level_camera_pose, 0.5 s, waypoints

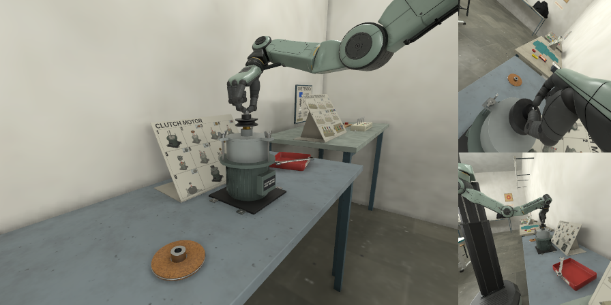R 49 48 713, -7 99 -8, -65 -11 -75, 5, tips 23 37 129, 24 68 130, 8 54 76, -13 52 67. Base. Camera 337, -1 24 97, 100 4 0
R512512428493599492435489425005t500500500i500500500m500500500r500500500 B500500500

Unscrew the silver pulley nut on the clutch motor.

R512512428496599491461490408000t500508496i501493497m500499501
